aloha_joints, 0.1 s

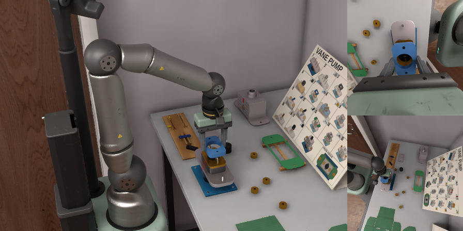R joints 12 -10 22 132 4 56 -83, 335 62 1002, 0 0 -100, -100 0 0, 58. Torso joints 461. Base. Camera -107 -1229 1993, 20 82 -54, 96 -27 -5
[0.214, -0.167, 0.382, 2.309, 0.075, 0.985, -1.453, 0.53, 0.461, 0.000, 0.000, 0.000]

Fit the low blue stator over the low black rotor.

[0.212, -0.161, 0.384, 2.318, 0.073, 0.969, -1.448, 0.43, 0.461, 0.000, 0.000, 0.000]
